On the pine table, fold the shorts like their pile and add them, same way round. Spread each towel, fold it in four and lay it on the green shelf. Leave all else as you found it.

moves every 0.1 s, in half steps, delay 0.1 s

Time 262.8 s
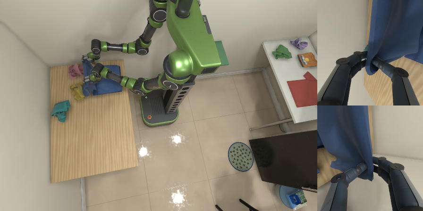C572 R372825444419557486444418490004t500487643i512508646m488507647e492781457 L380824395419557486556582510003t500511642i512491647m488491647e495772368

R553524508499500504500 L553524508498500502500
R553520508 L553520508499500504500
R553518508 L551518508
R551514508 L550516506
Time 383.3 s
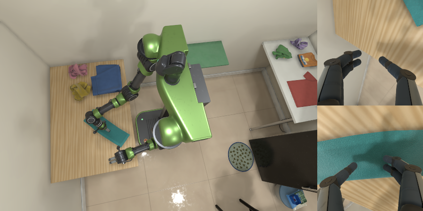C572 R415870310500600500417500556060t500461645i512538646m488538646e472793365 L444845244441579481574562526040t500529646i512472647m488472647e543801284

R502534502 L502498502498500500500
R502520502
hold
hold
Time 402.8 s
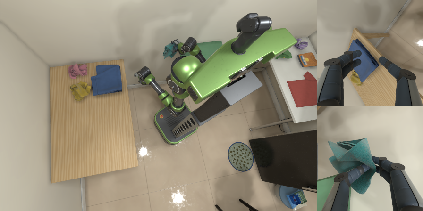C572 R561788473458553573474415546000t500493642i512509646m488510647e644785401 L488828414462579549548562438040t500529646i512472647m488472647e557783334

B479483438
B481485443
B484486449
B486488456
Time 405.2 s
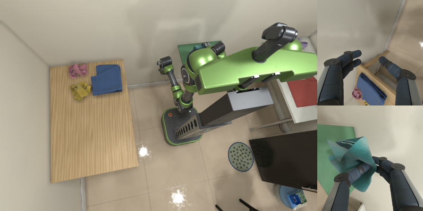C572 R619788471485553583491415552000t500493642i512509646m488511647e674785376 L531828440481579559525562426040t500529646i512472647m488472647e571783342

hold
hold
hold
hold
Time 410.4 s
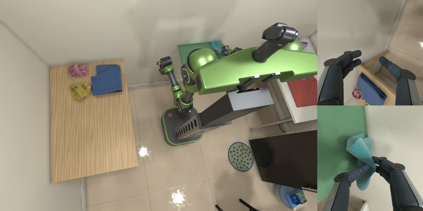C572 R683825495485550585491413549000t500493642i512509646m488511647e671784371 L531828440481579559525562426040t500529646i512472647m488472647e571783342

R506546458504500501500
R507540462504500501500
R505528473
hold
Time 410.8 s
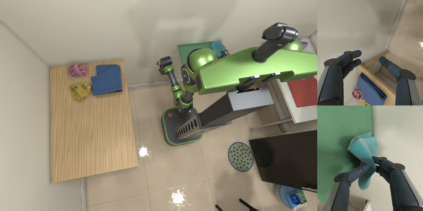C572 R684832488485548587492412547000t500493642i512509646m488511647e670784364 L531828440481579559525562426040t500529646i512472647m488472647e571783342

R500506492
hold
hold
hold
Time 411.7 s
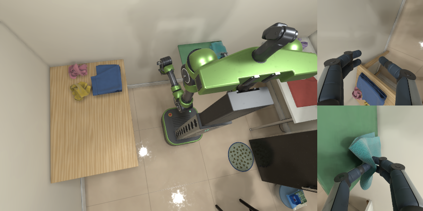C572 R684837485485546587492411546000t500493642i512509646m488511647e668783361 L531828440481579559525562426040t500529646i512472647m488472647e571783342

R502520469506500501500
R502516469
R503514471504500501500
R502508479
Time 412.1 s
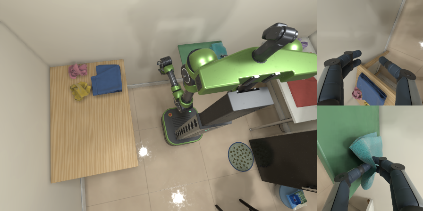C572 R685840481485544589493410543000t500493642i512510646m488511647e667782358 L531828440481579559525562426040t500529646i512472647m488472647e571783342

hold
hold
hold
hold
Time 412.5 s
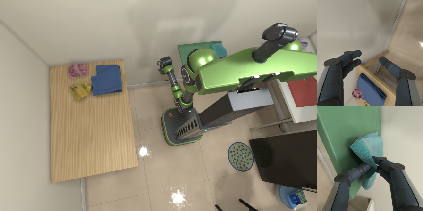C572 R685841478485542589493409542000t500493642i512510646m488511647e666782356 L531828440481579559525562426040t500529646i512472647m488472647e571783342

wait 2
Rt500520488i500479489m500478488
R500496498t500506497i500493496m500492495
Rt500487502i500509499m500508499
R500496498t500481503i500515500m500514499
R500496498t500480503i500515500m500515500
Ri500510501m500510501
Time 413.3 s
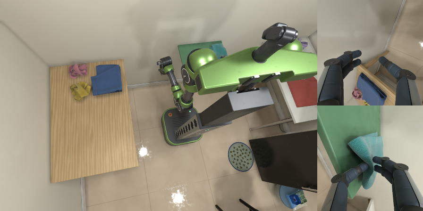C572 R685841478485542589493409542016t500484644i512517646m488517646e666782356 L531828440481579559525562426040t500529646i512472647m488472647e571783342

R500496498t500496501i500503501m500503501
R502496498
R502496491498500500500t500502500i500499500m500499500
R505494483492500500500
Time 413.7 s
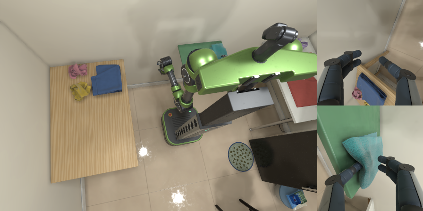C572 R685840478485542589493409542037t500472645i512526647m488526647e666782355 L531828440481579559525562426040t500529646i512472647m488472647e571783342

R505492473485500497500
R505488464481500496500
R507484460477500494500
R508476458473500495500
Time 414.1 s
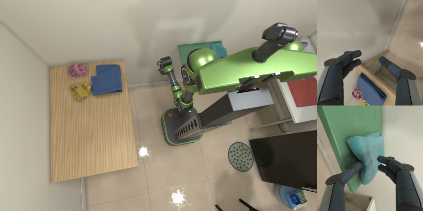C572 R685840474485548586492412548034t500474645i512525647m488525647e665781354 L531828440481579559525562426040t500529646i512472647m488472647e571783342

R507466462471500495500
R506456466469500496500
R505444475471500495500
R504438481473500495500
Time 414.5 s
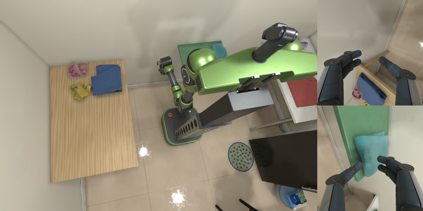C572 R686835468487561578490421560034t500474645i512525647m488525647e665781354 L531828440481579559525562426040t500529646i512472647m488472647e571783342

R502450489
hold
hold
hold
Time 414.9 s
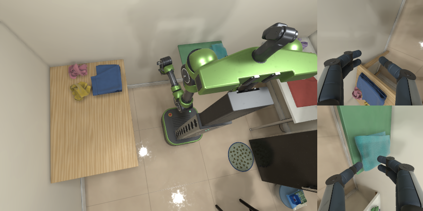C572 R687827466488570570488429569034t500474645i512525647m488525647e667782356 L531828440481579559525562426040t500529646i512472647m488472647e571783342

hold
hold
B501501505
B503504513
B506507523
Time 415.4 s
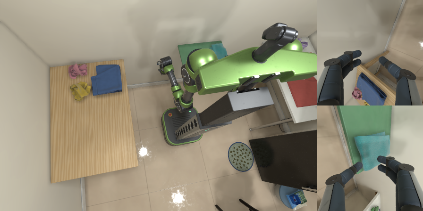C572 R686827466488570570488429569034t500474645i512525647m488525647e666782357 L531828440480579559525562426040t500529646i512472647m488472647e571783342

B508510532
B510512541
B512514549
B514517557
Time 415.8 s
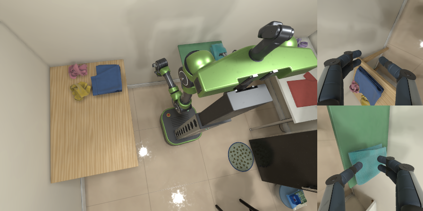C572 R675827472483570569483429568034t500474645i512525647m488525647e661782363 L521827435476579557530562428040t500529646i512472647m488472647e567783339

B515519564
B516521570
B517522575
B519524579
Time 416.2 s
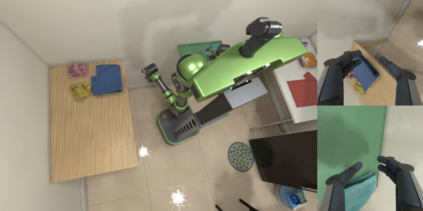C572 R639827485470570564470429564034t500474645i512525647m488525647e649782374 L496828418465579551544562435040t500529646i512472647m488472647e561783334

B519525582
B519526584
B519526585
B520526585
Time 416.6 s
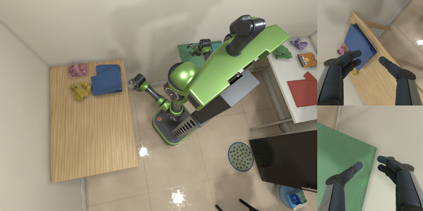C572 R595827490456571555456429555034t500474645i512525647m488525647e630782384 L471828391454579542558562447040t500529646i512472647m488472647e554783325

B519525583
B519524581
B518523577
B517522573
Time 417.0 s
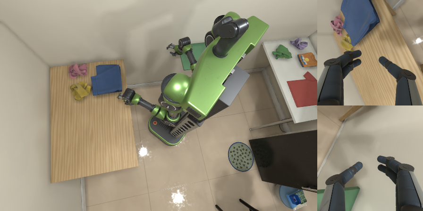C572 R549827484444571543444429543034t500474645i512525647m488525647e609782391 L453828359446579530569562463040t500529646i512472647m488472647e549783314

B515520567
R504498498 B514518560
B513516553
B511513545
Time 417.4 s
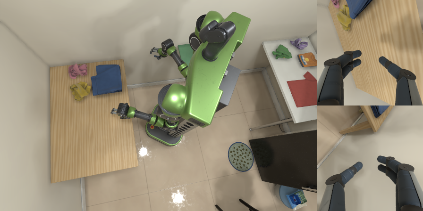C572 R513827471436571531436429531034t500474645i512525647m488525647e591782391 L444828329441579518575562477040t500529646i512472647m488472647e547783305

B509510537
B507508528
B504505518
B502502508
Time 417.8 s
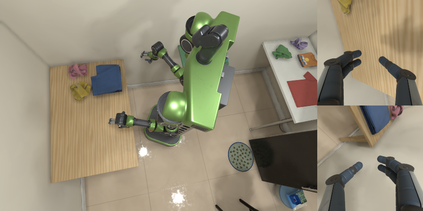C572 R496827462433571524434429524034t500474645i512525647m488525647e581782390 L442828313439579512577562485040t500529646i512472647m488472647e547783300

B504499505
B512494511
B523489520
B534484529
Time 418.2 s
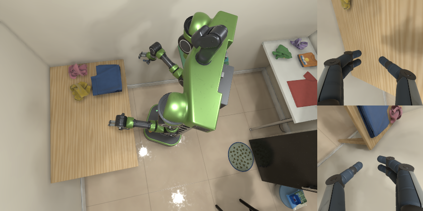C572 R492827459433570522433429522034t500474645i512525647m488525647e577782392 L441827309439578510577562488040t500529646i512472647m488472647e546783300

B543481537
B551477544
B557475549
B561474553
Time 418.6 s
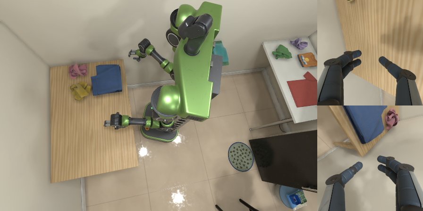C572 R470827463431570516432429516034t500474645i512525647m488525647e559782405 L433827309438578505578562495040t500529646i512472647m488472647e537783310

B562474555
B561474554
B559474552
B556475549
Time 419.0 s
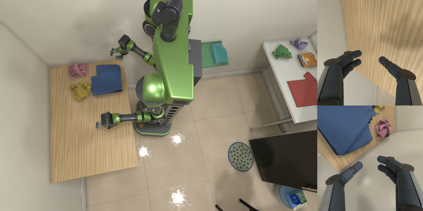C572 R426827464429570504430429504034t500474645i512525647m488525647e528782420 L417828306438579494578562508040t500529646i512472647m488472647e521783324

B550478544
B542481538
B533485530
B524489521
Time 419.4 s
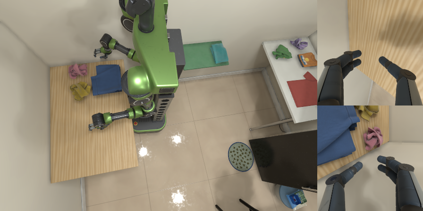C572 R393828460430571494429429495034t500474645i512525647m488525647e501782429 L405828302440579486577562518040t500529646i512472647m488472647e507783333

B513494511
hold
hold
hold
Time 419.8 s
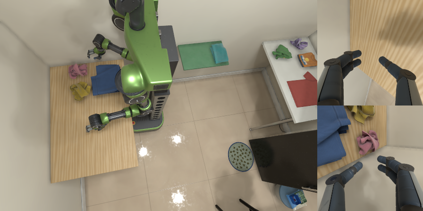C572 R384827458430571492430429492034t500474645i512525647m488525647e493782431 L402828300441579483576562521040t500529646i512472647m488472647e503783336

hold
hold
hold
hold
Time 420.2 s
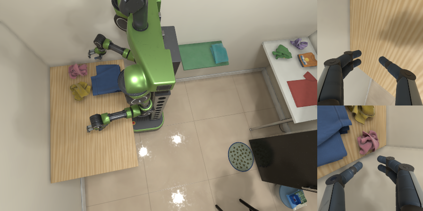C572 R385827457429570492430429492034t500474645i512525647m488525647e493782432 L403827300440578484576562521040t500529646i512472647m488472647e502783335

hold
hold
hold
R500502492501490498500t500497500i500503500m500503500
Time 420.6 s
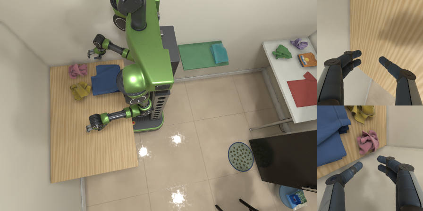C572 R384827457430570492430429492034t500474645i512525647m488525647e492782432 L402828300440579484576562521040t500529646i512472647m488472647e502783335

R494506485505480495500
R490508478506470492500
R488510474508466490500
R487510472508464490500
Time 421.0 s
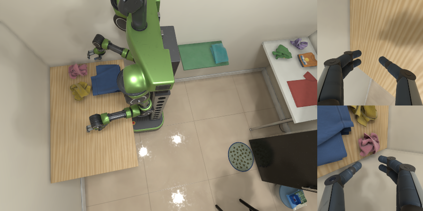C572 R384828456431572489430430486039t500471645i512527647m488527647e491783433 L402828300440579484576562521040t500529646i512472647m488472647e502783335

R487510470507464488500
R486510468507462488500
R484510469507460488500
R482512469507458488500
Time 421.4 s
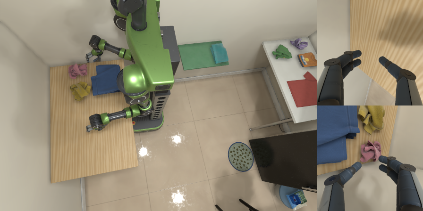C572 R381830451440577478430436468040t500471645i512528647m488528647e486784435 L402828300440579484576562521040t500529646i512472647m488472647e502783335

R480512470509458487500
R480514468509456487500
R476512469509456487500
R476514469509454487500
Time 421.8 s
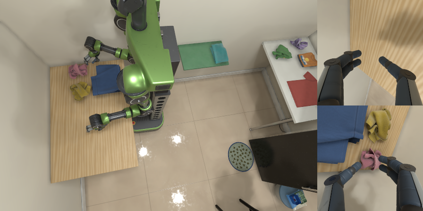C572 R379832446450581470435442451040t500471645i512528647m488528647e478784438 L402828300440579484576562521040t500529646i512472647m488472647e502783335

R476514469509454487500
R474514469509454487500
R472514468511454487500
R470514468511452487500
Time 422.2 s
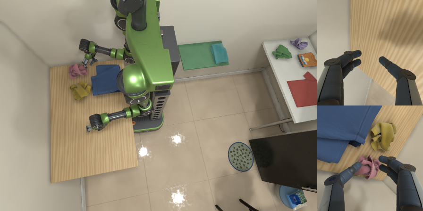C572 R375835440467587463447450431040t500471645i512528647m488528647e469785439 L402828300440579484576562521040t500529646i512472647m488472647e502783335

R470516468512452489500
R468516471515454492500
R466514469517454496500
R462512470518454500500
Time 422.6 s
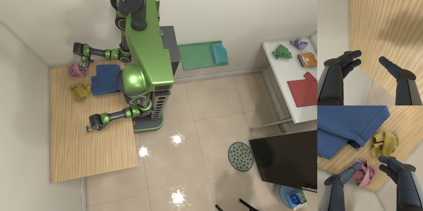C572 R370838435483591462465458416040t500471645i512528647m488528647e459784439 L402828300440579484576562521040t500529646i512472647m488472647e502783335

R459512469518454500500
R457512469518454500500
R456512470519454502500
R454512470519456502500
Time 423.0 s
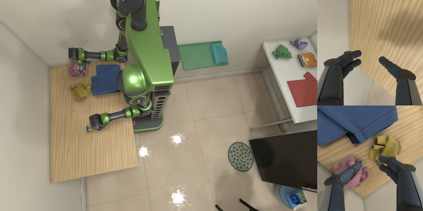C572 R364840431492594467484466407040t500471645i512528647m488528647e451782438 L402828300440579484576562521040t500529646i512472647m488472647e502783335

R456514472519456502500
R458514473519456502500
R461516475519456502500
R466516478519458502500
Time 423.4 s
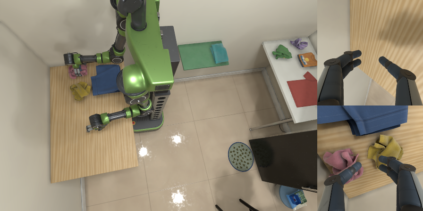C572 R356842426499597478511478403040t500471645i512528647m488528647e444780435 L402828300440579484576562521040t500529646i512472647m488472647e502783335

R468518479519460502500
R473520482517462502500
R477524483515462502500
R482532486513462503500
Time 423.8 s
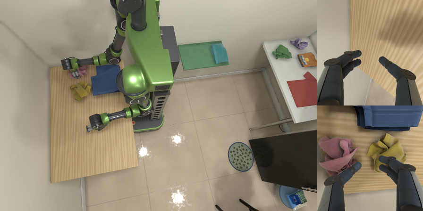C572 R351846423503599488533488406040t500471645i512528647m488528647e439778432 L402828300440579484576562521040t500529646i512472647m488472647e502783335

R486538487514464505500
R491546488512466507500
R491546490512470507500
R496534493508478506500
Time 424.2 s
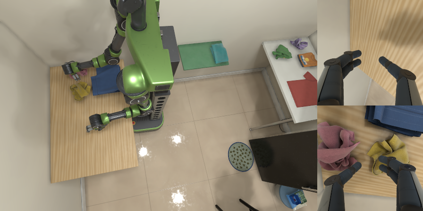C572 R348851421503600495550494413040t500471645i512528647m488528647e437778430 L402828300440579484576562521040t500529646i512472647m488472647e503783335

hold
hold
hold
hold
